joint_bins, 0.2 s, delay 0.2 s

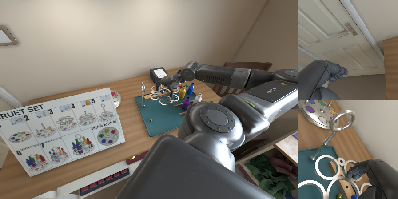R joints 91 122 -104 120 78 -40 3, 261 -537 124, 1 -5 -100, 100 -3 1, 81, tips 15 1 125, 23 96 126, 7 97 125, -10 42 56, -22 42 51. L joints 97 29 -46 78 56 -108 33, 565 210 460, 0 0 -100, -100 0 0, 96, tips 15 12 123, 21 -106 124, 4 -106 125, -13 -107 122, -28 -104 102. Torso joints 313. Base. Head -54 46. Camera 50 -66 604, 39 -56 -73, -81 -59 2

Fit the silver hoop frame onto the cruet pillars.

131 101 127 103 122 126 147 175 128 128 128 128 128 128 128 128 128 128 128 128 128 128 128 128 128 128 128 128 128 128 255 128 128 128 128 128 128 128 128 128 128 128 128 128 128 128 128 128 128 128 128 128
